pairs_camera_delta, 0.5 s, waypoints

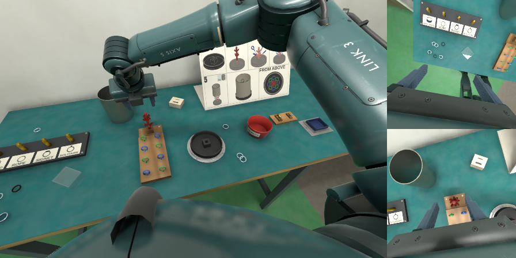R -168 -80 528, -10 31 95, 97 -20 17, 62. L -457 1 260, 0 66 75, 97 -19 17, 110. Base. Head -15 48. Camera 483, 0 -66 -75

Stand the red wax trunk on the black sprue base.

R: position x=+3 y=+26 z=+31 rotation rx=+0.0 ry=-0.4 rz=+0.3 grip=-42 | base forward=+0 left=+0 turn_left=+0.0
